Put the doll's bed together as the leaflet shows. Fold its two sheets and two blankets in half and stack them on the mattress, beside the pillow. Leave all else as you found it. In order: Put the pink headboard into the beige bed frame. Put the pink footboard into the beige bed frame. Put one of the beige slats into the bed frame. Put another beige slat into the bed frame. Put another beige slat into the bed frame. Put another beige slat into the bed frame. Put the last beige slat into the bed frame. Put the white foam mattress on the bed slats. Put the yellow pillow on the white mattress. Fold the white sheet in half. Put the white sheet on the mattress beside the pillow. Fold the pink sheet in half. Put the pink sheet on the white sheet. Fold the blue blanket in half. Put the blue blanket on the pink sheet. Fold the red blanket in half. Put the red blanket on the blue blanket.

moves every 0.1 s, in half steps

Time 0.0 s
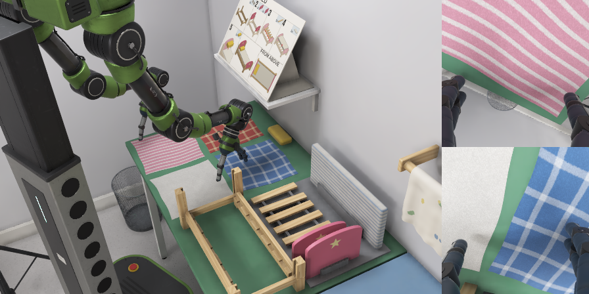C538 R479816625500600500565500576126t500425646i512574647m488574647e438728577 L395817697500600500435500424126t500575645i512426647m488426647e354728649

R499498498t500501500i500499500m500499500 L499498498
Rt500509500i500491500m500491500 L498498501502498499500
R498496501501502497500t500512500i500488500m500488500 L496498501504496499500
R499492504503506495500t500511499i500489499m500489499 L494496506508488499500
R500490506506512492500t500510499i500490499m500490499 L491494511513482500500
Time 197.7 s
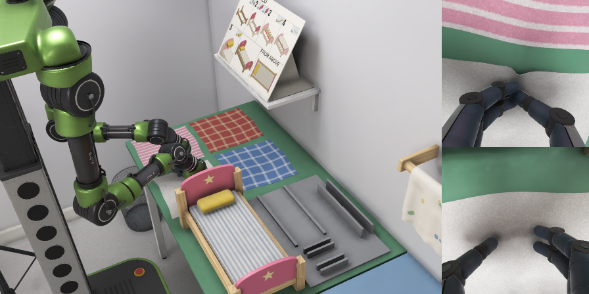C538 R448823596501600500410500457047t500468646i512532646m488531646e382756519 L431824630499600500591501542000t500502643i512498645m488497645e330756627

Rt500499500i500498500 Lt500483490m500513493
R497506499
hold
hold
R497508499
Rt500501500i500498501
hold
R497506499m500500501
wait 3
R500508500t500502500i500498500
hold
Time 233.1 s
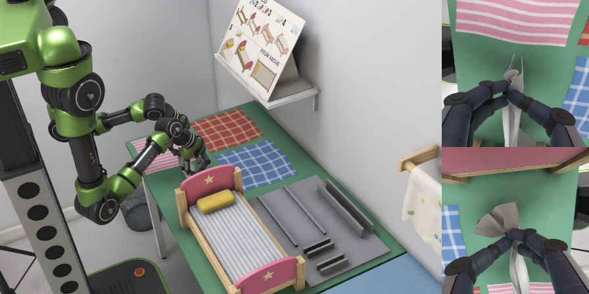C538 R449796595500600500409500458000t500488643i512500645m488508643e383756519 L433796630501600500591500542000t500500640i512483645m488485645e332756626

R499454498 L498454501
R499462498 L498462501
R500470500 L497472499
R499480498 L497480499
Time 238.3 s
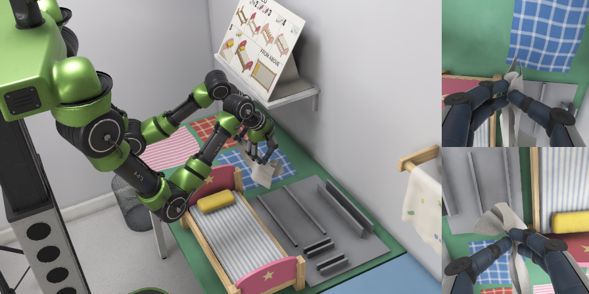C538 R509765568500600499409500458000t500488643i512500645m488508643e437748507 L493765603500600499591500542000t500500640i512483645m488485645e400748585

B500434501
B500438501
B500442500
B500447500
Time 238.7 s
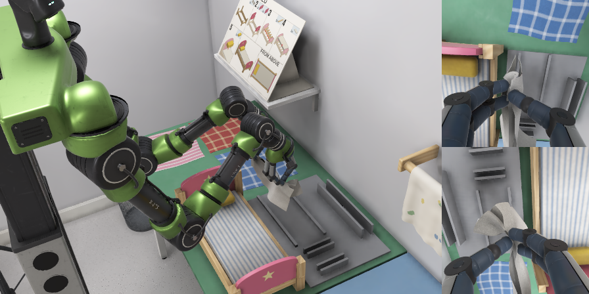C538 R521765542500600500410500457000t500488643i512500645m488508643e449748482 L505765577500600500591500542000t500500640i512483645m488485645e412748560

B500453500
B500461500
B500470500
B500479500
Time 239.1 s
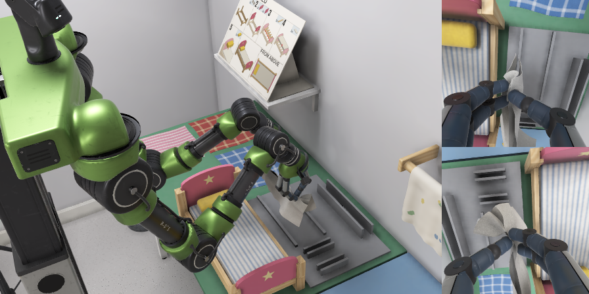C538 R528765526500600500410500457000t500488643i512500645m488508643e456748466 L512765561500600500591500542000t500500640i512483645m488485645e419748544

B500488500
hold
hold
hold
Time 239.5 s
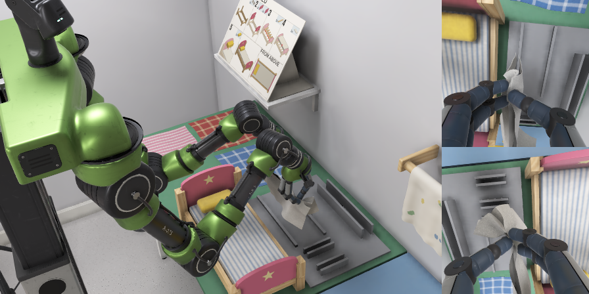C538 R529765524500600500410500457000t500488643i512500645m488508643e458748464 L513765559500600500591500542000t500500640i512483645m488485645e421748542

hold
hold
hold
hold
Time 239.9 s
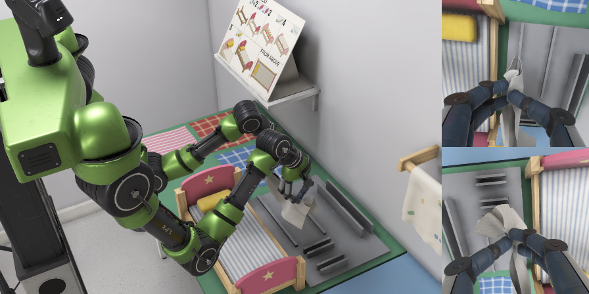C538 R529765524500600500410500457000t500488643i512500645m488508643e458748464 L513765559500600500591500542000t500500640i512483645m488485645e421748542

hold
hold
R495500497 L495500497
R492502494 L492502494
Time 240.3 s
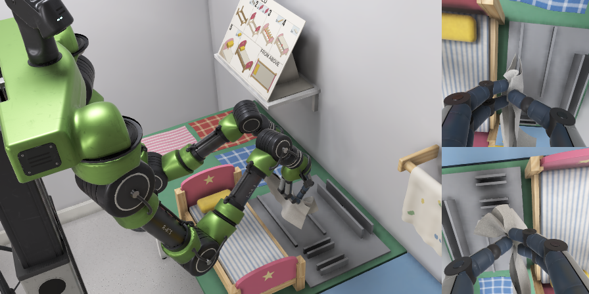C538 R529765524500600499410500457000t500488643i512500645m488508643e458748464 L513765559500600500591500542000t500500640i512483645m488485645e421748541

R486506490501500497500 L486508490
R480510483 L480512485501500497500
R474516479501500497500 L473514482
R470518478503500497500 L469516476503500495500
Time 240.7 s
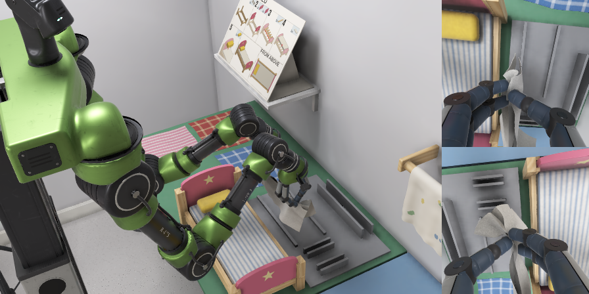C538 R527767522501600500410501457000t500488643i512500645m488508643e454750461 L511767557501600500591499542000t500500640i512483645m488485645e417750540

R467520475 L467520475
R468520475503500497500 L467520475503500497500
R468520475503500495500 L467520475503500497500
R467520475 L467520475503500497500
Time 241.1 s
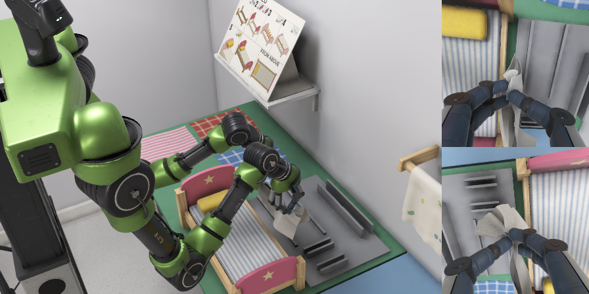C538 R521770518503600502410503457000t500488643i512500645m488508643e448753455 L505770553503600502591497542000t500500640i512483645m488485645e410752539

R465520476503502495500 L467520475503500495500
R465520476503502495500 L465520478502500493500
R465520478504500492500 L464520480504500492500
R463520478505500490500 L462520481505500490500
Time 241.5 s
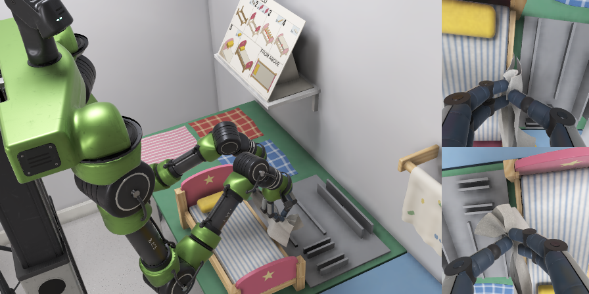C538 R516774515506600503409507458000t500488643i512500645m488508643e442755449 L500774549507600503590493542000t500500640i512483645m488485645e402755537

R464520480504500488500 L462522481505500490500
R462522481506500487500 L463522483506500487500
R463524483506500487500 L463524483506500487500t500488494
R465524482508500485500 L463524483508502485500
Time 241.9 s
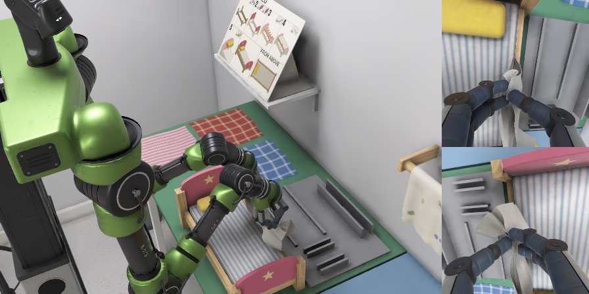C538 R510778512513599506410515458000t500488643i512500645m488508643e433756441 L494777546513599507590485542000t500500640i512483645m488485645e390756536

R465526482508500485500 L463526485508502485500
R465526482508500485500 L465526484507500483500i500516494
R465528482507500483500 L465528484507500483500m500514494
R465528484509500482500 L465528484509500482500
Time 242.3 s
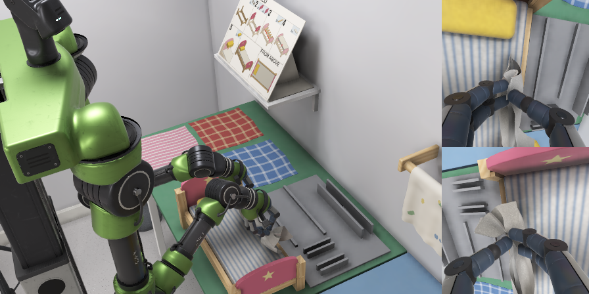C538 R505782509522597510412525459000t500488643i512500645m488508643e425756431 L489782544522597511588475541000t500499640i512483646m488485645e378756537

R465528484509500482500 L465528484509500482500
R467528483511500482500 L465528484508500480500
R465528484510500480500 L465528484508500480500
R467528483508500480500 L468528485508502480500
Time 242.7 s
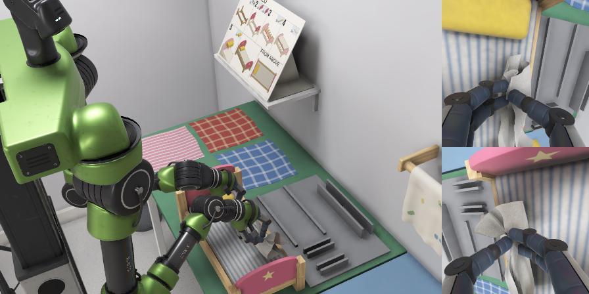C538 R499787507533593515415536461000t500488643i512500645m488508643e419754420 L483787541533593515584464540000t500499640i512483646m488485645e366755539

R475518489506498485500 L475520489
R487510494 L487510494504502492500
L495502497
hold
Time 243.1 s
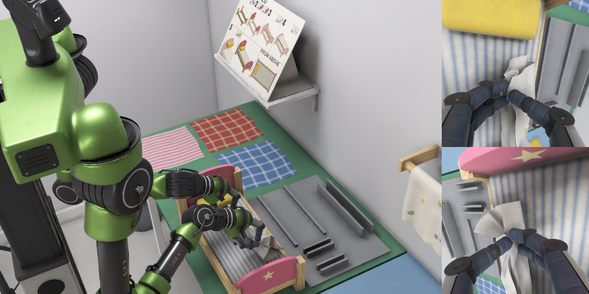C538 R497789506538591518418542461000t500488643i512500645m488508643e417753415 L481789540538591518583458538000t500499640i512483646m488485645e361754541

hold
hold
R487508494504502494500 L488508496504500492500
R477518487506502487500 L475518489506498487500
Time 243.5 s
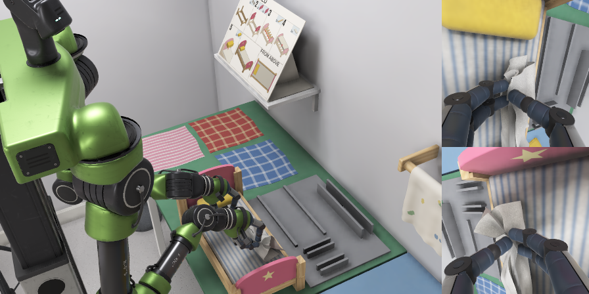C538 R496790506539590518418543462000t500488643i512500645m488508643e417753414 L480789540539590518582457538000t500499640i512483646m488485645e360754541

R467524483509502482500 L466526486509498482500
R463524483510500480500 L463526483510500480500
R463524483510500480500 L463526483510500480500
R463524483510500480500 L463524483510500480500
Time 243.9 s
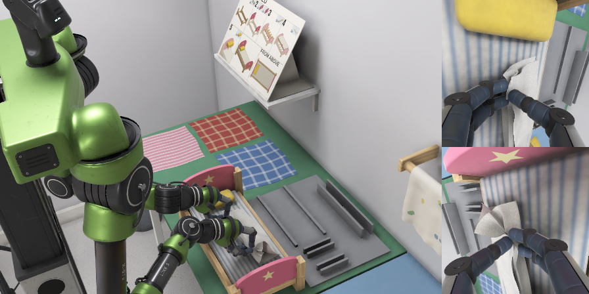C538 R491794503549585522423553465000t500488643i512500645m488508643e416750405 L475794537548584523577447536000t500499640i512483646m488485645e353751547

R467522483509500482500 L465522484508500480500
R470518485509498482500 L470518487507502483500
R477514489506498487500 L478514490506502487500
R483508493505500490500 L485508492503500491500
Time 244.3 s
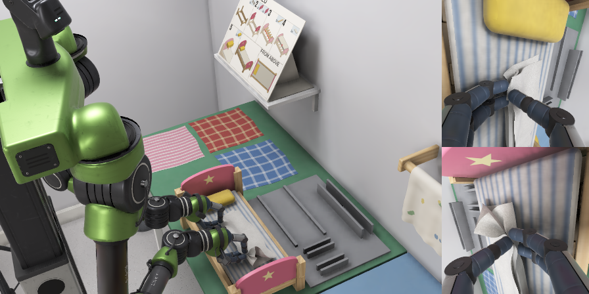C538 R486797501557578527429563467000t500488643i512500645m488508643e419748399 L470797535557578526571438533000t500500641i512483646m488485645e350749553

R492504494503500495500m500491496 L491504497503500495500
hold
R499500498
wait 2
Rt500514493i500487493m500493497 Lt500490495i500514495m500512495
Rt500505498i500500498m500501500 Lt500503500i500507497m500505498
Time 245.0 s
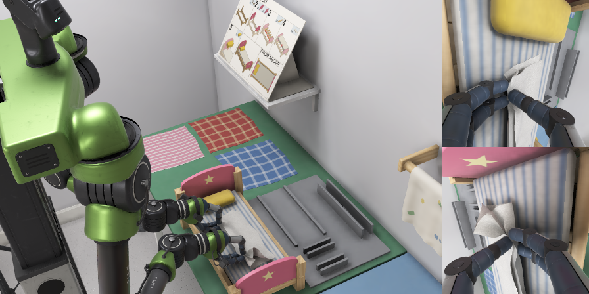C538 R485797500558576527431564468000t500488643i512500645m488508643e420747398 L469797535558577527569436532000t500500641i512483646m488485645e350749554

Rt500494501i500516501m500510502 Lt500517504i500499500m500497501
Rt500490503i500519502m500513503 Lt500522505i500496501m500494501
Rt500489503i500520502m500511503 Lt500519504i500494502m500493502
Rt500494502i500510501 Lt500509502
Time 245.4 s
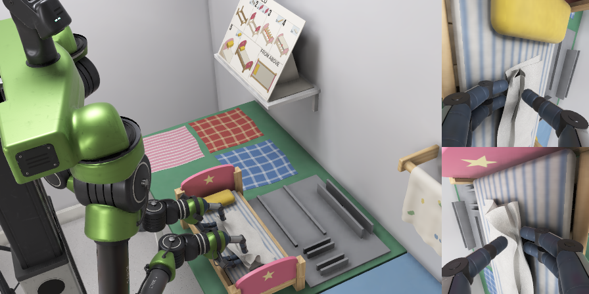C538 R485797500558576527431564468021t500480645i512517646m488518646e420747397 L469797535558577527570436532021t500519645i512481646m488481646e350749554

L499500498t500503500i500497500
Lm500497500
Ri500502500m500503500 Li500498500
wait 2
Ri500502501
Li500500501m500499501
hold
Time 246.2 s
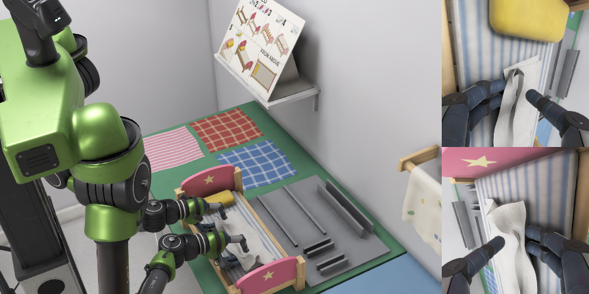C538 R485797500558576527431564468027t500477646i512521647m488522646e420747397 L469797535558577527570436532026t500522645i512479647m488478647e350749554

hold
R498500501m500501501
R496500499499500503500 L496500499499500503500
R491500497 L491498497i500500499
R484498495497500505500i500501500 L484498495497500505500
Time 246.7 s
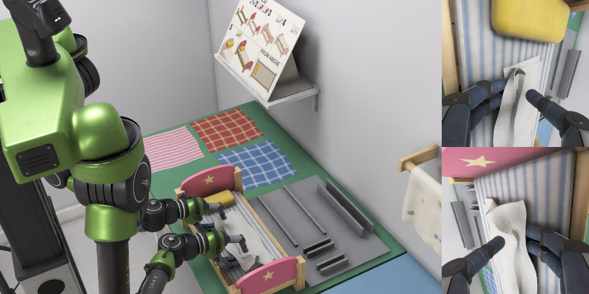C538 R484797500558577527430564468027t500477646i512521647m488521647e420747397 L468797534557577527570437532026t500522645i512479647m488478647e350749555

R479496492496500508500 L479496492496500508500m500501500
R476496491495500510500 L476496491495500510500
R475496489493500511500i500499500m500500499 L475494489495500510500
R475494489494500513500m500499500 L475494489494500513500
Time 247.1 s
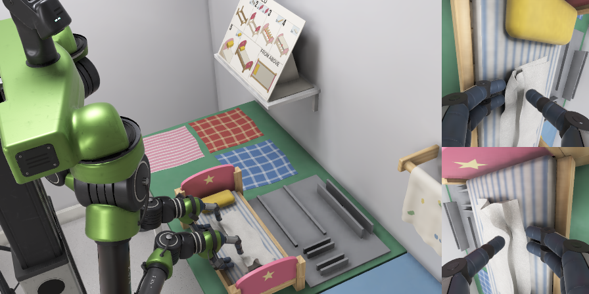C538 R480797498553581525427559466027t500477646i512522647m488522647e422747395 L464797533553581525574441534026t500522645i512479646m488479647e349748557

R473494490494500513500m500499500 L475494489494500513500
R475492489494500513500 L475494489494500513500
R477492489494500515500 L477492489494500515500
R480490490492500515500 L480490490492500515500
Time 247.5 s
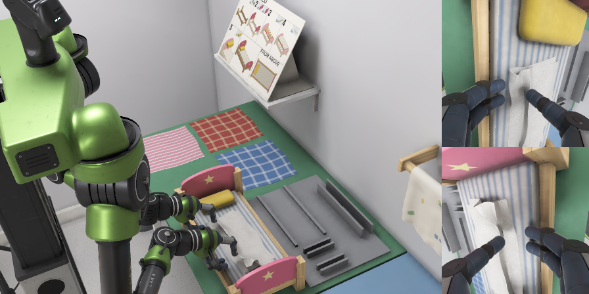C538 R476796496547586522422551464026t500477646i512521647m488521647e423746394 L460796531547586522578449536026t500522645i512479646m488479647e348747559

R480488490492500515500 L480488490492500515500
R480486492492500515500 L480488492492500515500
R481488494494500515500 L482488491494500515500
R486490496495500510500 L487490494496500512500
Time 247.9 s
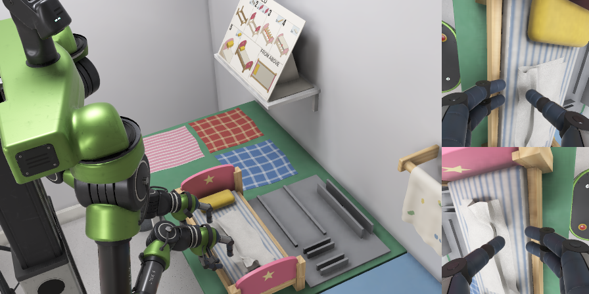C538 R473794495539590518418543462026t500477646i512521647m488521647e423746393 L457794530539590518582457538026t500522645i512479646m488479647e348747559

R491494497496500508500 L492492494
R495496497 L495496497
hold
hold
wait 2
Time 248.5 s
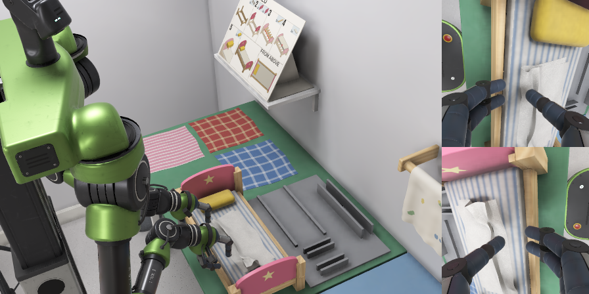C538 R472793495537591517417541462026t500477646i512521647m488521647e423746393 L456793529537591517583459538026t500522645i512479646m488479647e348747559

hold
R501500502
hold
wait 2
R504500499499500503500t500497500i500504500m500504500 L502500499497500503500t500504500i500495500m500495499
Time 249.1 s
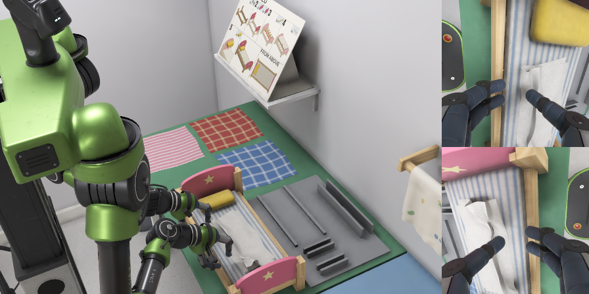C538 R472793495537591517417540462027t500477646i512521647m488521647e423746394 L456793529537591517583459538026t500523645i512479646m488479647e348747559

R507498496497500505500t500488500i500512500m500512500 L505498496496500506500t500513500i500487500m500487499
R511496494495500510500t500480500i500520500m500520500 L510498492495500510500t500520500i500480500m500479500
R514496491494500513500t500483500i500518500m500518500 L514498491494500513500t500517500i500483500
R518496490492500515500 L515498489494500515500
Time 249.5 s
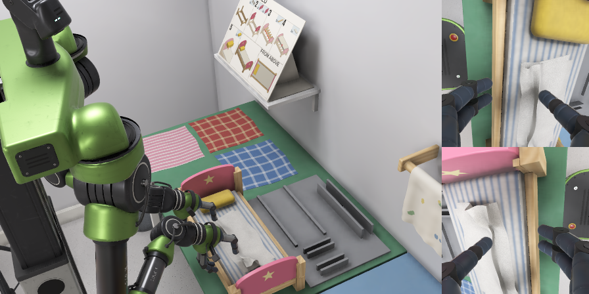C538 R474793494531594514415534460064t500459646i512540647m488540647e419746395 L458793528532594514585465539065t500542645i512460646m488460647e349748556

R518496490492500515500 L515498489492500515500
R518498492492500515500 L515498489492500515500m500498500
R516498492492500515500 L515500489492500515500
R516500492492500515500 L515502489492500515500
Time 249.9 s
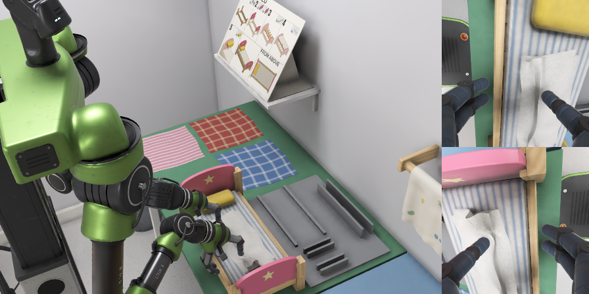C538 R477793492523597510412525459069t500457646i512543647m488543647e414748400 L460793526523597511588475541069t500544645i512457646m488457647e354751551

R515502493492500515500 L513504489492500515500
R513506494494500515500 L511504490492500515500
R511508494494500515500 L509506489492500515500
R509510495496500512500 L507508489494500513500
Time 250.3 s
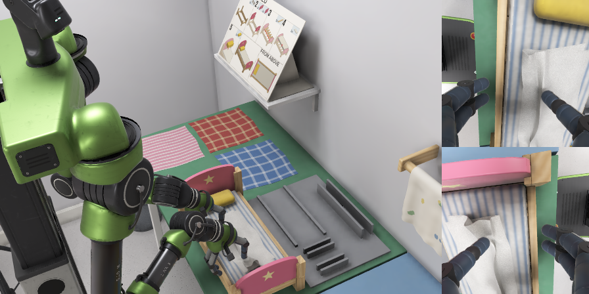C538 R479794491514599507410515458069t500457646i512543647m488543647e412749405 L462794524515599506590484542069t500544645i512457646m488457647e359753547

R505512496495500510500 L506512492495500510500
R501514496496500508500 L502514493496500508500
R496516495496500506500 L500516494496500508500
R494518496497500505500 L497516497
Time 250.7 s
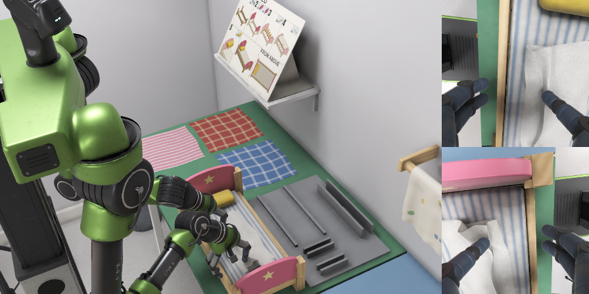C538 R479797490510599504410510458069t500457646i512543647m488543647e411750408 L462797523510599504590490542069t500544645i512457646m488457647e361754545

R495516497 L497514497497500505500
R497512497499500503500 L497510497
L497508499
R497504499
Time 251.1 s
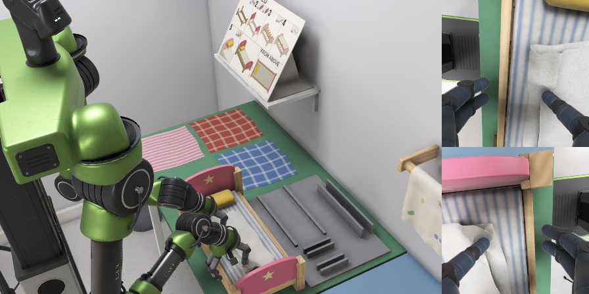C538 R479799490508600504410509458069t500456646i512543647m488543647e411750408 L462798522508600503590491542070t500544645i512457646m488457647e362754545

L498504501
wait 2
Rt500499500
R500502500
R500504500t500499499 Lt500499501
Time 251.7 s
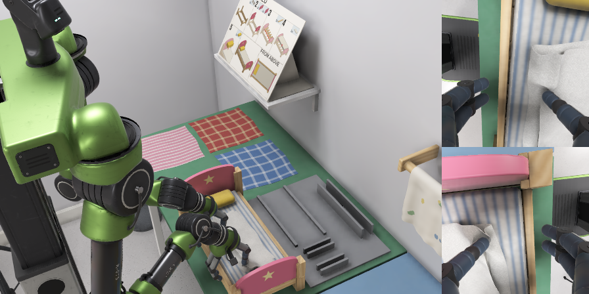C538 R478799490508600504410509458070t500456646i512543647m488543647e411750408 L462798522509600503590491542070t500545645i512457646m488457647e362754545

R500506500
hold
R497504499 Lt500498500
R496502499
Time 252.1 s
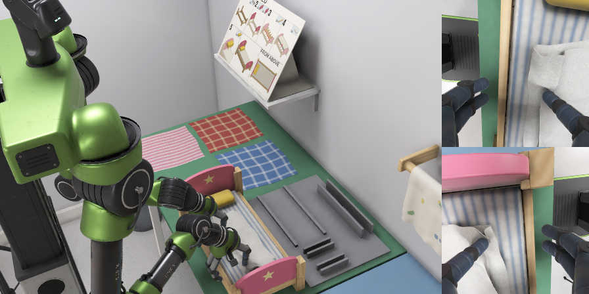C538 R478800490508600504410509458071t500455645i512543647m488543647e411750408 L462798522509600503590491542070t500545646i512457646m488457647e362754545

R493502498 Lt500497500
R491502497
R488502496t500501501
R487502494 Lt500499500
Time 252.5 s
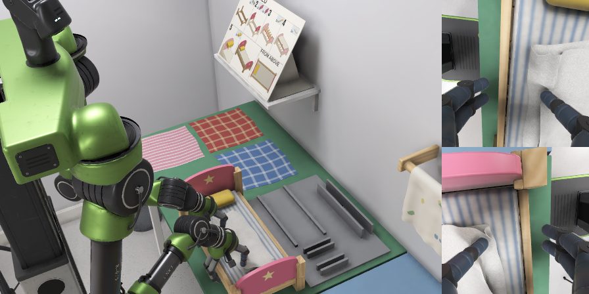C538 R477800489508600504410509458071t500455645i512543647m488543647e411750407 L462798522508600503590491542068t500542646i512457646m488457647e362754545

R487502494
R487504494t500502500 Lt500501500
R488504496 Lt500502500
R490504495t500503500
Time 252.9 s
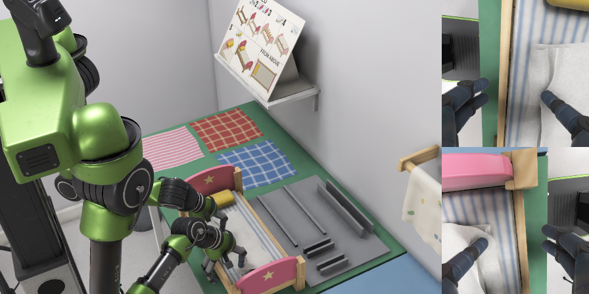C538 R475800488508600504410509458071t500454646i512543647m488543647e411749405 L462799522508600503590491542069t500543646i512457646m488457647e362754545

R490502495
R492502494
hold
Rt500504500
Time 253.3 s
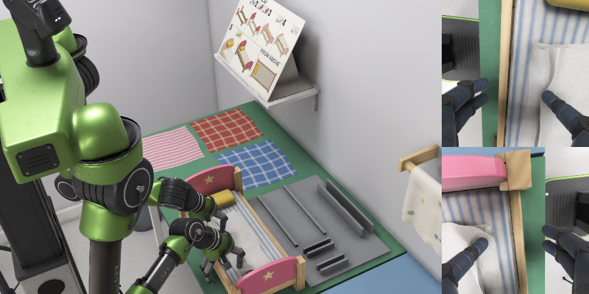C538 R474800488509600504410509458070t500455645i512543647m488543647e411748403 L462799522508600503590491542069t500544646i512457646m488457647e362754545

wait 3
R498496501499500503500t500506500i500495500m500495500 L498494501t500499500i500501500m500501500
R498488501t500505500 L498488501499500503500t500493499i500506500m500505499
R499478503497500505500t500505500i500495500 L499480503499500504500t500497500i500504500m500503500
R500468506497500505500t500503500 L502474506497500505500t500494500i500505500m500505500
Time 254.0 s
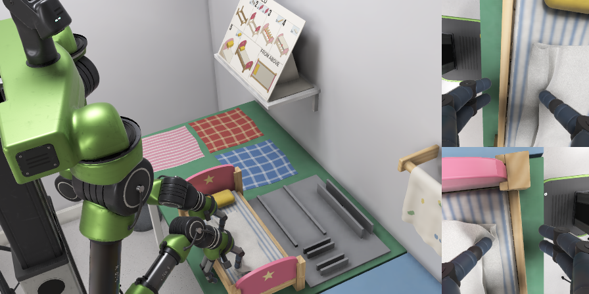C538 R474799488507600503410508458061t500460645i512538647m488539647e411749404 L462797523507600503590493542062t500540645i512461646m488460646e362754544

R504466511498500507500t500508499i500494499m500494499 L505472509t500486498i500511499m500512499
R509470514497500505500t500501500i500499500m500499500 L511476513497500505500t500499500i500501500m500501500
R515476520497500505500 L514480516t500504500
R521482525497500505500 L517484520499500504500i500495501
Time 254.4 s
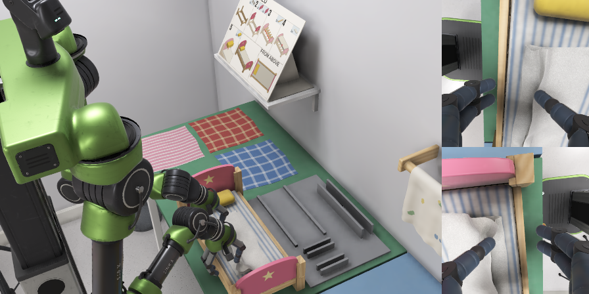C538 R475794490504600502409504458055t500464645i512536647m488536647e413751409 L463793524504600502591496542054t500536645i512465646m488464646e365755542

R524486528 L520488523499500504500
R526490529497502503500t500499500 L523492524
R527494531499500503500 L523496524499500503500
R527496531499500503500 L523500524499500503500
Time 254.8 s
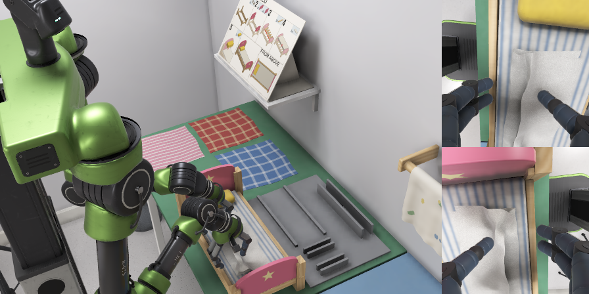C538 R480792495502600501409502458057t500462645i512536647m488537647e416753416 L467792528502600501591498542059t500539645i512462647m488462646e368755540

R528500529499500503500 L525502523499500503500
R528502529 L523504524499500503500
R528506529499500503500 L522506522
R526510527 L521510520
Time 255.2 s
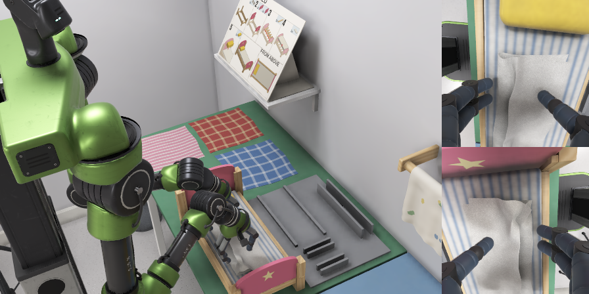C538 R485793500500600500409500458057t500462645i512536647m488537647e420755423 L471792532500600500591500542059t500539645i512462647m488462646e372756538

R523514524 L516516518
R517520520 L513520515500500500500
R513522515500500500500 L510522511
R508524510 L507520508500500500500
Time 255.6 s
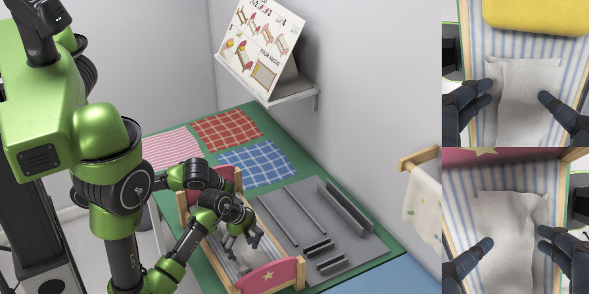C538 R488796504499600500409499458057t500462645i512536647m488537647e423756427 L474796535500600500591500542059t500539645i512462647m488462646e374756538

R504520507 L504516505
R501514504 L501512504
R501508502
hold
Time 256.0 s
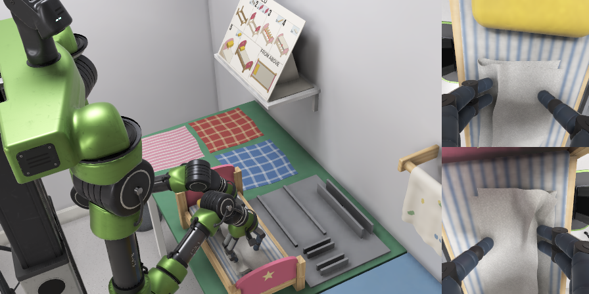C538 R489799504499600500409499458058t500462645i512536647m488537647e424756428 L475798536500600500591500542059t500539645i512462647m488462646e374756537

hold
hold
hold
R497502499 L499504498
R497504499 L499508498
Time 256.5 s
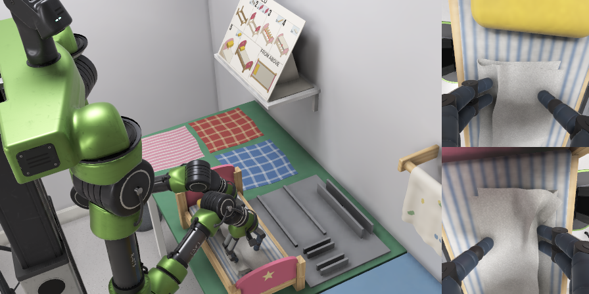C538 R489799505499600500409499458057t500462645i512536647m488537647e424756428 L475799536500600500591500542059t500539645i512462647m488462646e374756537

R497508499 L497510499
R497508499 L497510499
L497510499
R497506499i500501500 L498506501
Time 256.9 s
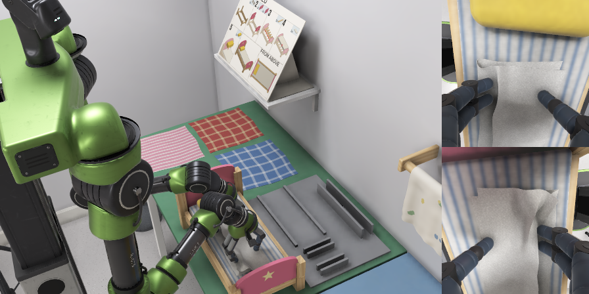C538 R489799505500600500409500458057t500462645i512536647m488537647e424756428 L475799536500600500591500542059t500539645i512463646m488463646e374756537

R498504501 L500504500
Rt500497501i500504500m500502500 Lt500503500i500496500m500496500
R497504499m500503500 L497504499
R495504497t500494501i500506500m500505500 L493502498t500505501i500494501m500494501
